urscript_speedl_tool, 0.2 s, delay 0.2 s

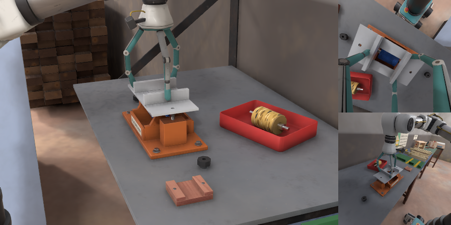R -37 380 1102, 0 100 0, -32 0 95, 118, tips 0 -84 198, 49 28 200, -49 28 199. Camera 1297, -1 38 92, 100 2 0

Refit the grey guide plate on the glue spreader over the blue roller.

speedl(in_tool([-0.002, 0.001, 0.002, 0.00, 0.00, 0.00]), a=5)
rq_move(104)
set_thumb([0.000, 0.000, 0.000])
set_index([0.000, 0.000, 0.000])
set_middle([0.000, 0.000, 0.000])
